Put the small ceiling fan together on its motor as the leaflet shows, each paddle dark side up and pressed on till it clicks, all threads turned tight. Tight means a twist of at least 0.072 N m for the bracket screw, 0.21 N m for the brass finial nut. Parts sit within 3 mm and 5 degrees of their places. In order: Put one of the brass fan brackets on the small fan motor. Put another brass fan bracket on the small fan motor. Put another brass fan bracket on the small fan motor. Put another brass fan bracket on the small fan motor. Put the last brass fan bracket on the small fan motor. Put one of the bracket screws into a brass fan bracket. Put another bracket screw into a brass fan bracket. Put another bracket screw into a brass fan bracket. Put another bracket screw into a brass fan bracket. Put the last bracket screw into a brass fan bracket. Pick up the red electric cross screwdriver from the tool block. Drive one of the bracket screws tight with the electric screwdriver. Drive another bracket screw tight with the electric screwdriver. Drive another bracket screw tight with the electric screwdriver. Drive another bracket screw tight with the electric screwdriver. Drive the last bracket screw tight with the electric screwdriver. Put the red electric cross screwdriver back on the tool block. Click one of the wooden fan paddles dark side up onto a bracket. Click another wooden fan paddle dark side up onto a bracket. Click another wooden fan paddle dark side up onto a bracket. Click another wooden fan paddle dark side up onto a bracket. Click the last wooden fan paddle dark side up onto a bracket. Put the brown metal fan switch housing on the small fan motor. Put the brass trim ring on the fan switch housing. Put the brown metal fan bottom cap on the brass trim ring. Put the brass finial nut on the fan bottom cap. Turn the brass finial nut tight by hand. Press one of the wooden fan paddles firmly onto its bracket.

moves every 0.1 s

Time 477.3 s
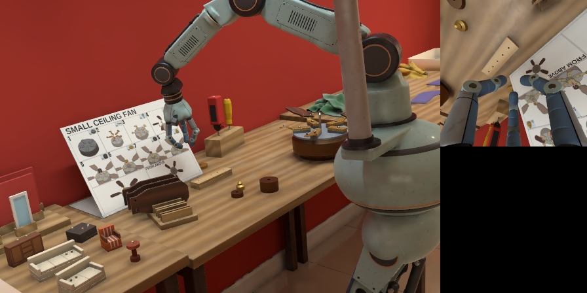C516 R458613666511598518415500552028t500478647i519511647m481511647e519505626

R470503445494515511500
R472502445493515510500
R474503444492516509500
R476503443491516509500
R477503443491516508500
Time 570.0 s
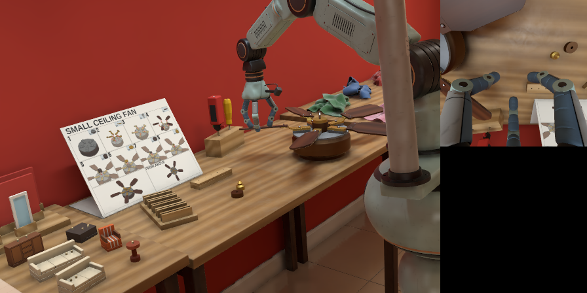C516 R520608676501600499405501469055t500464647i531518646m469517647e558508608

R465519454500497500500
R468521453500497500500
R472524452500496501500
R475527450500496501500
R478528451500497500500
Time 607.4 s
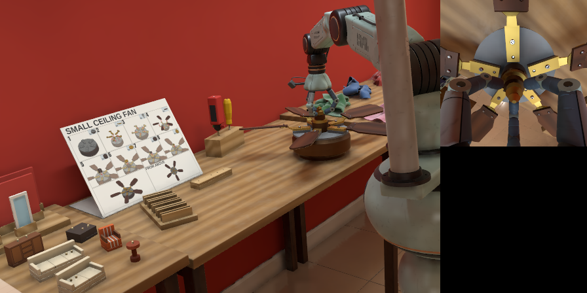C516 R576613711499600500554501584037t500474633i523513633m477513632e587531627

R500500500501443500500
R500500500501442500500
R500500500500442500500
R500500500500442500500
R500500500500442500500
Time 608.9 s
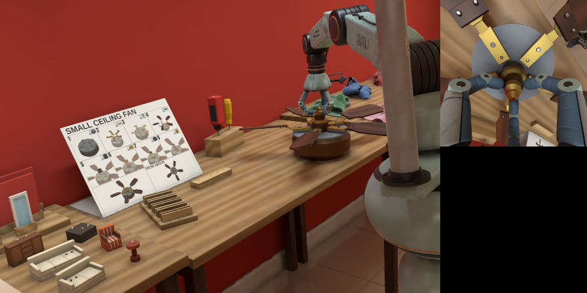C516 R576613711500600500459500409037t500474633i523513633m477513632e586531627

R500500500500460501500
R500500500500484500500
hold
hold
R500500500500500500500t500509500i493496500m507496500
Rt500502499i498499499m501499499
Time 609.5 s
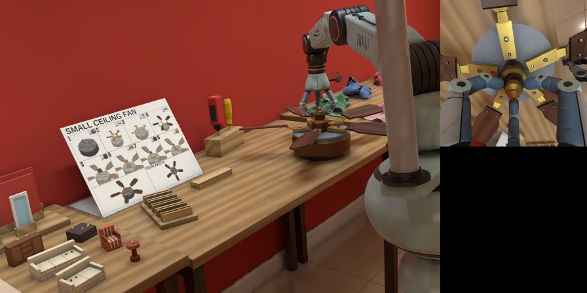C516 R576613711500600500484500401034t500475633i522513633m478513632e587531627

Rt500501500i499499500m501499500
Ri496497500m504497500
Rt500499500i496498500m503498501
Ri496497500m504498501
Ri501500500m504498500
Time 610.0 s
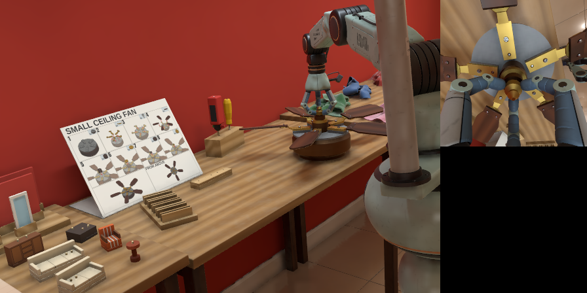C516 R576613711500600500483500401027t500476633i518510633m483510633e587531627

Rt500503499i496498498m503498498
Rt500507497i492495495m507496495
Rt500509496i488493493m509495493
R500500500500507500500t500507497i489494493m508495494
R500500500500529500500t500504498i492495495m506496496
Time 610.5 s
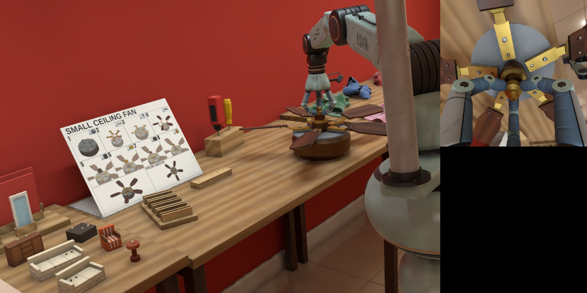C516 R576613711500600500474500403022t500479632i517510632m485509632e587531627

R499499500500549500500i492496495m505497496
R500499500500557500500m506496496
R500500500500558499500t500506497i491495494m507496495
R500500500500558499500t500507496i490495493m508495494
R500499500500558500500i490495494m509495494
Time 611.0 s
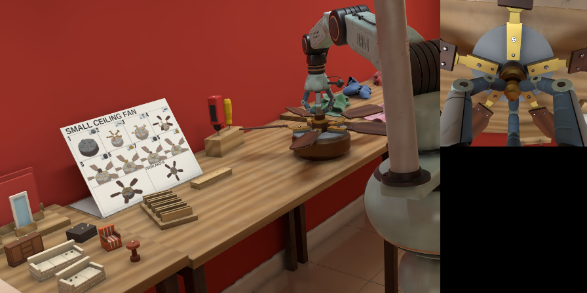C516 R576614711500600500403500477022t500479632i516509631m485509632e586531627

R500499500500558500500
R500499499500558500500i491496495
R500499499500558500500
R500499499500558499500
R500499499499557499500
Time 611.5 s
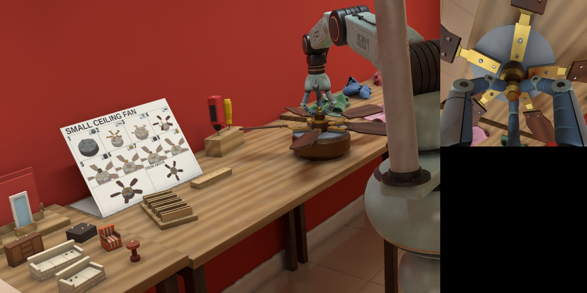C516 R576614711501600500435501576022t500479632i516509632m485509632e586531627

R499499499500557500500
R499499498500558500500
R499499498500559500500
R499499498500558500500
R499499498500557500500
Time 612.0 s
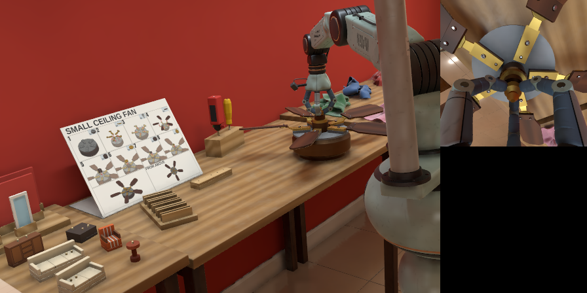C516 R577614711500600500537500593022t500480631i516510632m485510632e587531627

R498499498499558500500
R498499499499559499500t500505497i491495495m510492493
R498499499500558499500
R498499499500557500500
R498499499500558500500
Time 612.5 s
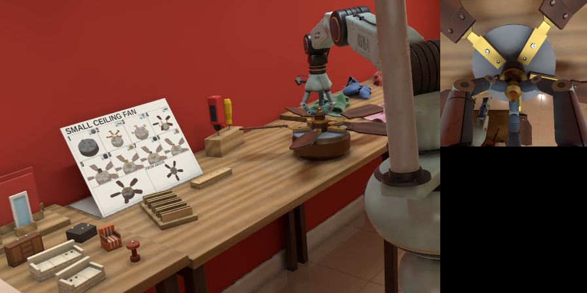C516 R577614711500600500600500508022t500480631i516510632m485510632e587532627

R497499499500558499500
R497499499500557499500
R497499499500558500500
R497499500500558500500
R497499500500551500500i490496494
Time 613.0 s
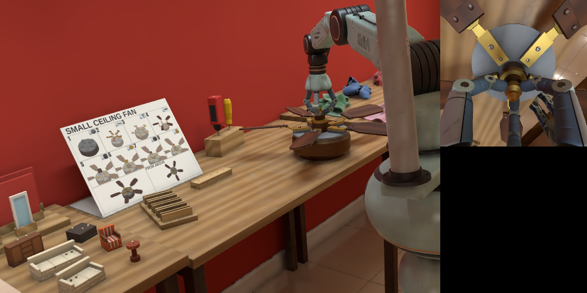C516 R577614711500600500555500416022t500480631i516510632m485510632e587531627

R498499500500529500500
R498499500500509500500
hold
hold
R500500500500500500500
hold
